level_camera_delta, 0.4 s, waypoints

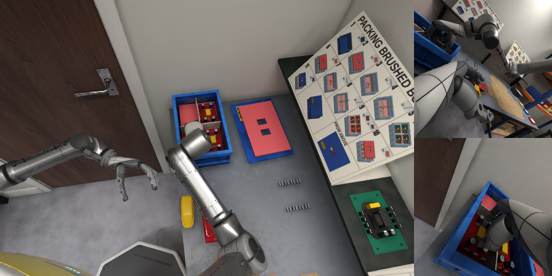R -53 879 464, 2 100 3, -14 -3 99, 16, tips 15 29 134, 17 74 136, 7 49 67, -11 47 60. L -219 813 246, 37 20 -91, -92 0 -38, 81, tips 11 -2 134, 24 -100 135, 6 -99 135, -11 -100 132. Base. Camera 1766, 0 88 48, 100 0 0

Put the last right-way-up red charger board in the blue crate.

R501473501500500500504t499497500i501502500m500500500r500499500 L518505494510501502501t500500500i500500500m500500500r500500500 B500500500
